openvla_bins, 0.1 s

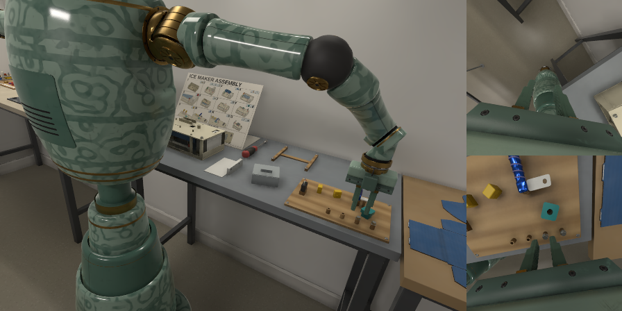R 349 143 738, -8 91 41, 87 27 -42, 22. L -568 -239 1155, -7 91 42, 99 1 14, 38. Base. Camera 1332, 7 -91 -42

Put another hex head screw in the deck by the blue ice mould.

128 129 128 128 128 128 52 128 128 128 128 128 128 88 128 128 128
